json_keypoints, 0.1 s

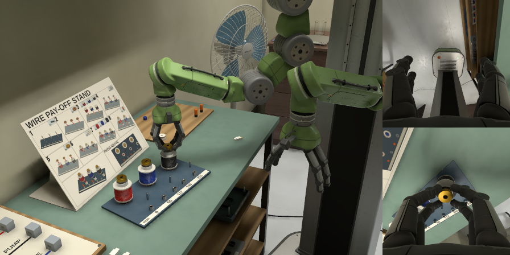R 399 -427 98, 1 0 -100, -84 54 0, 16, tips 18 -16 147, 18 16 147, -18 16 147, -18 -16 146. L 388 35 171, 0 0 -100, 0 -100 0, 126, tips 18 74 147, 18 -74 147, -18 -74 147, -18 74 147. Base. Camera 1205 430 748, -65 -61 -45, -67 74 -3
{"right": {"points": [398.3, -427.4, 217.8, 414.0, -436.7, 97.9, 383.9, -417.4, 97.8], "thumb": [18.4, -15.7, 146.9], "index": [18.4, 16.1, 146.8], "middle": [-18.4, 16.3, 146.6], "ring": [-18.4, -16.4, 146.4]}, "left": {"points": [388.0, 34.5, 290.9, 387.8, -38.4, 170.9, 387.8, 107.7, 171.0], "thumb": [18.4, 74.0, 146.6], "index": [18.4, -74.1, 146.5], "middle": [-18.4, -74.1, 146.5], "ring": [-18.4, 74.1, 146.5]}, "base": [0.0, 0.0, 0.000]}

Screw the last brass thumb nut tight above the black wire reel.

{"right": {"points": [398.5, -427.9, 217.9, 416.4, -431.1, 97.9, 381.5, -423.2, 97.9], "thumb": [18.1, -16.0, 146.7], "index": [18.4, 16.0, 146.8], "middle": [-18.4, 16.1, 146.4], "ring": [-18.4, -16.1, 146.3]}, "left": {"points": [387.8, 34.6, 291.0, 387.7, -38.3, 170.9, 387.7, 107.8, 171.1]}}
